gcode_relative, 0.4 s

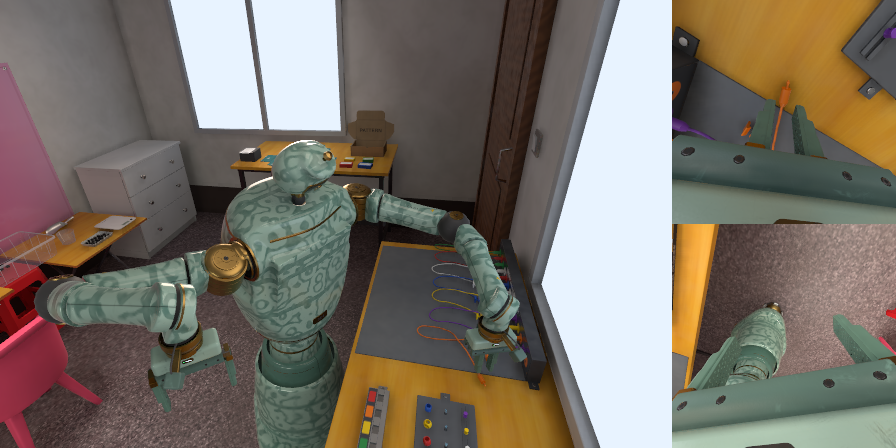R 298 -427 259, 0 1 -100, -36 -93 -1, 110. L 610 162 49, -1 0 -100, -63 -78 1, 22. Base. Camera 825 -556 860, -63 61 -48, 71 70 -5

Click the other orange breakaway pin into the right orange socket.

T2 G91 G1 X-2.0 Y0.6 Z-25.3 A0.0 B-0.5 C0.4 S21.7
